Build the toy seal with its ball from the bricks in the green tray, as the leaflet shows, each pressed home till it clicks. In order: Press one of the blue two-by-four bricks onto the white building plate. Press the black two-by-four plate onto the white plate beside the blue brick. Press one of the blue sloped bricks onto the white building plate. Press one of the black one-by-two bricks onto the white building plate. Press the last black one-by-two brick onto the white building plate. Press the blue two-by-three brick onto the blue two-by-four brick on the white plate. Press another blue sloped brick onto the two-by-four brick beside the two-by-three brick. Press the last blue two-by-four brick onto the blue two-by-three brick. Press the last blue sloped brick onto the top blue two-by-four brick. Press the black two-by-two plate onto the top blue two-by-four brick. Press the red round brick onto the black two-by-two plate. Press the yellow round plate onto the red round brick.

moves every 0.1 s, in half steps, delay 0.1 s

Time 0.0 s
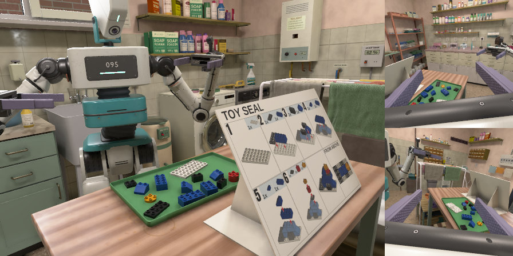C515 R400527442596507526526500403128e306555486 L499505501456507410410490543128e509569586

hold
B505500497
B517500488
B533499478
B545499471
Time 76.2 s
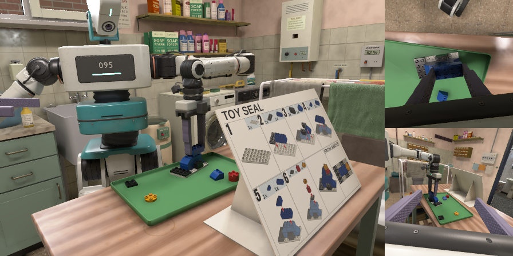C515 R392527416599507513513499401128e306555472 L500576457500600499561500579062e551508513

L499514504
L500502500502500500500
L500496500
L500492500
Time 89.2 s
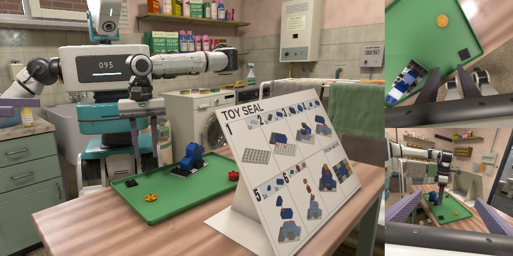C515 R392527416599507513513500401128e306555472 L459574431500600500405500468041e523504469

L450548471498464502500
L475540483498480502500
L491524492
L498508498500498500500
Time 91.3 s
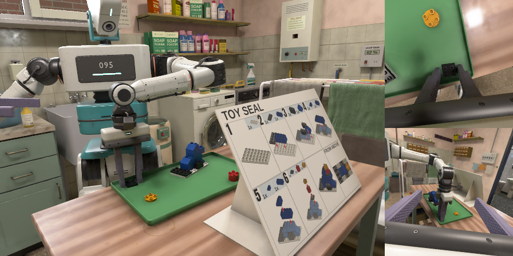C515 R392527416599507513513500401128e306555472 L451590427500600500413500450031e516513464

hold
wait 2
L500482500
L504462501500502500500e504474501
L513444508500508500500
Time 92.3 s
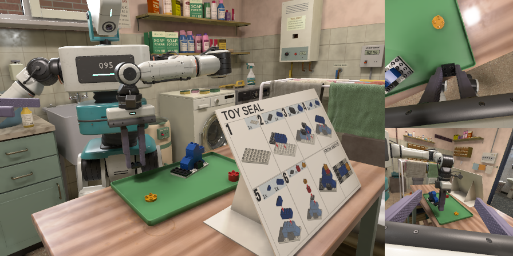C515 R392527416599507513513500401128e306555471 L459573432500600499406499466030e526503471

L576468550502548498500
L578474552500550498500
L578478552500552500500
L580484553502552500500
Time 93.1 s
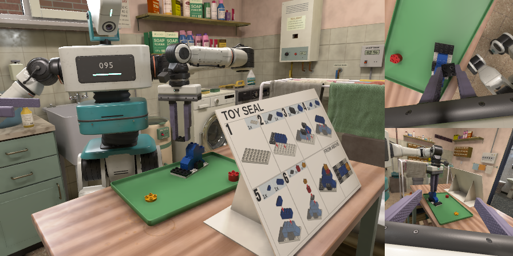C515 R392527416599507513513500401128e306555472 L494564455499600499409500542030e550503509

L553516534502534498500e515512564
L529524517502520498500e508506536
L509528506e503508509
L500524500e500506500
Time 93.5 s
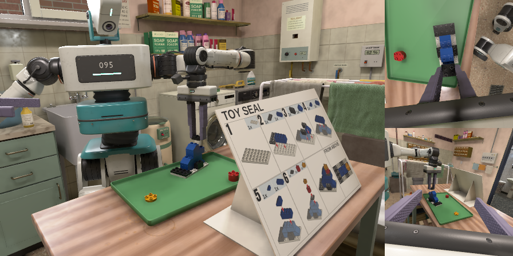C515 R392527416599507513513500401128e306555472 L503568461500600500420500560030e552505518

L498520500
L498510498498500500500
hold
L500500500
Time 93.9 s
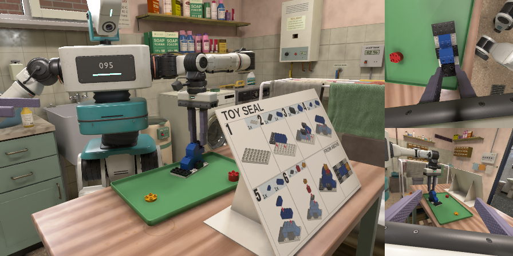C515 R392527416599507513513500401128e306555471 L503571461500600500420500560030e552505518

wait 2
L498502500
L496502497
L498504498
L500506498
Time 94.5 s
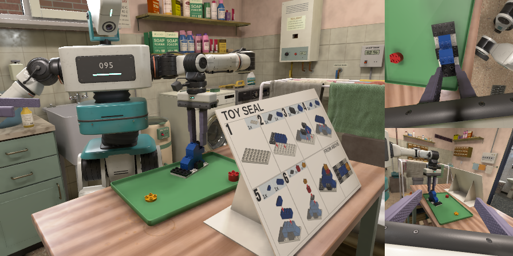C515 R392527416599507513513500401128e306555471 L502571461500600500420500560030e552505518

L500508500
L500510500
L500512502
L499514504502500500500
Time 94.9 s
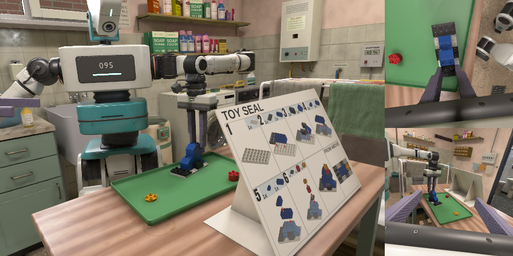C515 R392527416599507513513500401128e306555471 L502573460500600500420500560030e552506517

L499520506
L499522506504500501500
hold
hold
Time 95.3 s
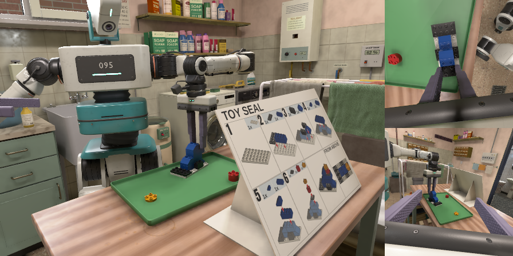C515 R392527416599507513513499401128e306555471 L502574461500600500420500560030e552506517

L500510502502500500500
L500500500500500500511
L500498500
hold
hold
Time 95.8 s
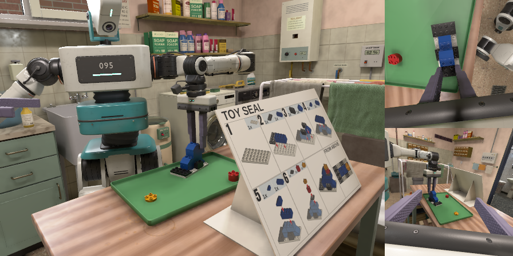C515 R392527416599507513513500401128e306555471 L502574461500600500420500560031e552506517

hold
hold
L500496500
L500476500
L503454494
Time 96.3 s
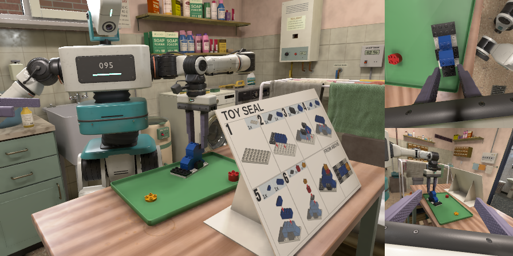C515 R392527416599507513513500401128e306555471 L502573461500600500420500560041e552506517

L521452475500506502500
L539466452500510500500
L554492434500514500500
L562516426500516500500
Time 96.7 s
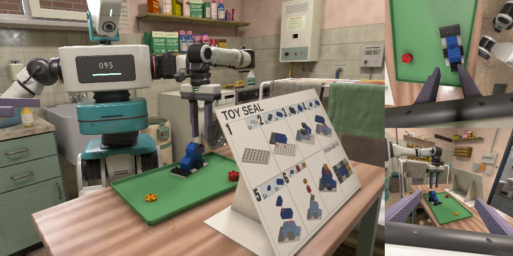C515 R392527416599507513513500401128e306555471 L508564453500600499423500564041e551504514

L564534426500516500500
L562544428500516498500
L557552433498514498500e487508459
L549558442498512500500e490508466
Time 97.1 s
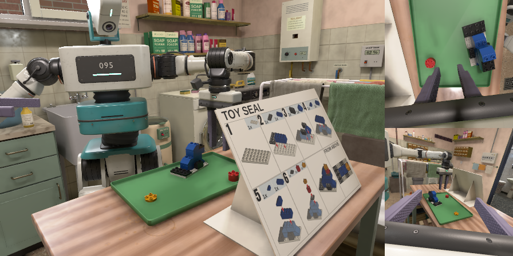C515 R392527416599507513513500401128e306555471 L520570439499600501431499572041e549506508

L534554459498508500500
L518546477498504498500
L508526491
L502508498
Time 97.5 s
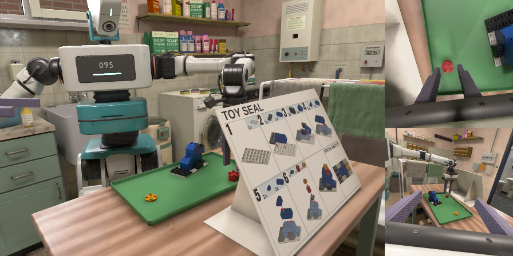C515 R392527416599507513513500401128e306555472 L528582429500600501436499577041e547509502

hold
L500500500498500500500
hold
L500502500
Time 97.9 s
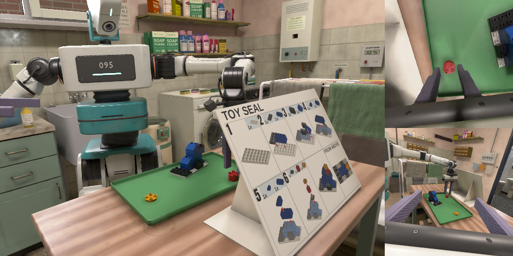C515 R392527416599507513513500401128e306555472 L528582429500600500436500577041e547509502

L500516500
L500530500
L500530500
L498520500
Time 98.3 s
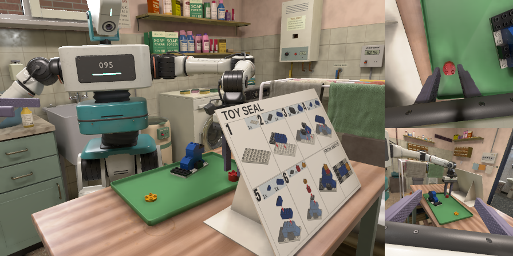C515 R392527416599507513513500401128e306555472 L528586429500600500436500577041e547510502

L498510500
hold
hold
L500500500500500500460
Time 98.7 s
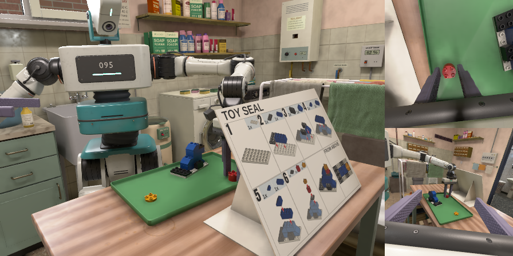C515 R392527416599507513513500401128e306555472 L528588429500600500436500577041e547511502

hold
hold
hold
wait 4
L500484500
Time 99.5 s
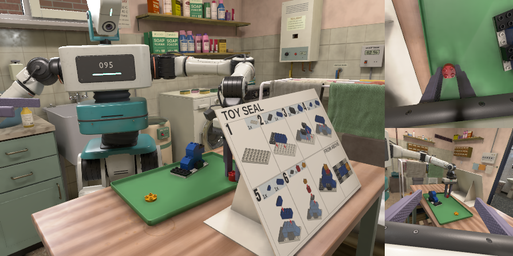C515 R392527416599507513513500401128e306555472 L528588429500600500436500577029e547511502

L500466502
L492444511500498500500
L484428520500496500500
L469426537500492500500
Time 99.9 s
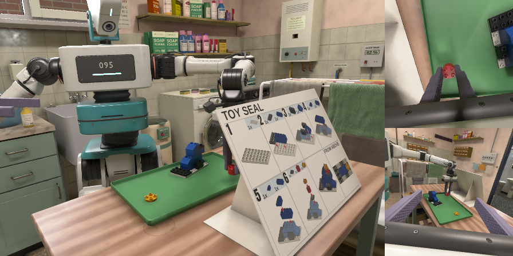C515 R392527416599507513513500401128e306555472 L527579431500600499435501576029e548507504

L456434555502488500500
L447448568502486500500
L442460573502484502500
L437474578502484502500
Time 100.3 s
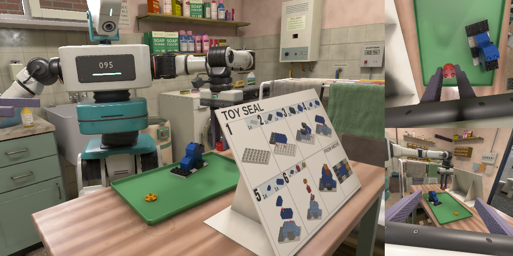C515 R392527416599507513513500401128e306555472 L517566443501600499428501570029e551504512

L438486576502484500500
L445500568504486501500e504496521
L456514553502488502500e501496516
L474526530
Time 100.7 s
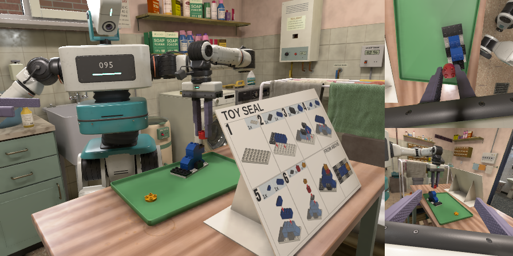C515 R392527416599507513513500401128e306555472 L505563459501600499421501561029e552504518

L492530509
L500520500
hold
hold
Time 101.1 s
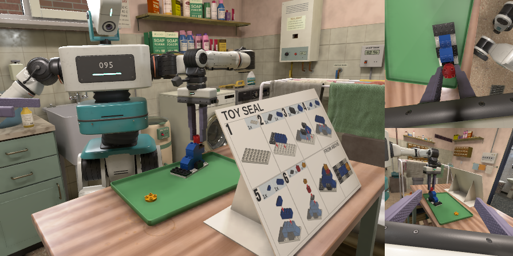C515 R392527416599507513513500401128e306555471 L503568461500600499420500560029e552505518

L498502498
L497504495
L497504495502500500500
L498506498
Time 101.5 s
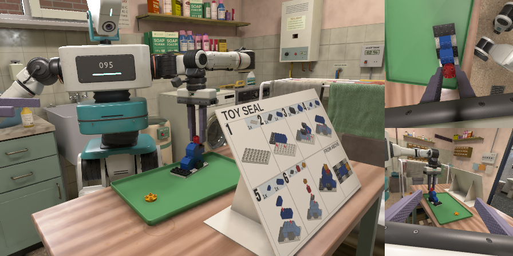C515 R392527416599507513513500401128e306555472 L502569460500600500420500560029e552505517

L500510500
L502510502
L502510502
L501514504
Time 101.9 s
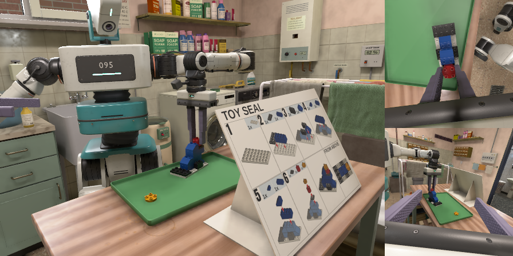C515 R392527416599507513513500401128e306555472 L502570460499600500420500560029e552505517

L501518506502500500500
L501522506504500501500
hold
hold
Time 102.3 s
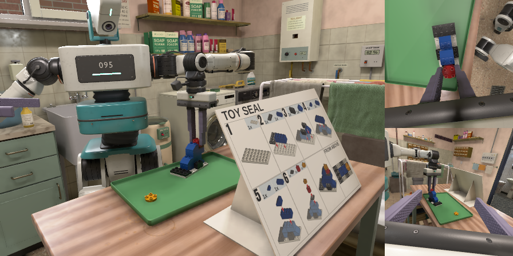C515 R392527416599507513513500401128e306555472 L502571461500600500420500560029e552505518

hold
L500508502502500500500
L500500500500500500513
hold
L500498498
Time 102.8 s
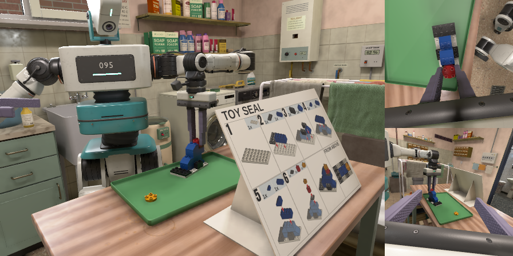C515 R392527416599507513513500401128e306555471 L502571461500600499420500560029e552506518

hold
hold
hold
L500496500
L500480500
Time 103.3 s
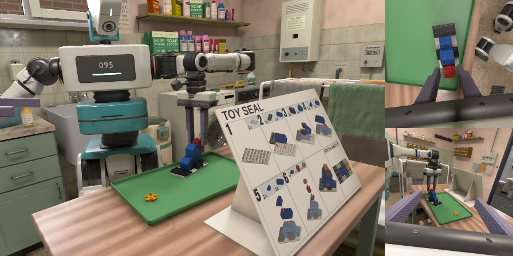C515 R392527416599507513513500401128e306555471 L502570460500600500420500560042e552505517

L499462496
L483460471
L467468445
L456484425502498500500
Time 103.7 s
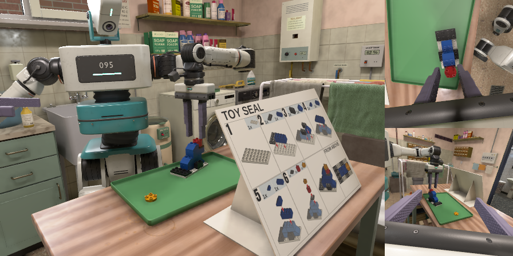C515 R392527416599507513513500401128e306555472 L498562454500600500420500560042e550503509

L450502414e462486402
L449516412500498500500
L449520410498496500500
L449526410
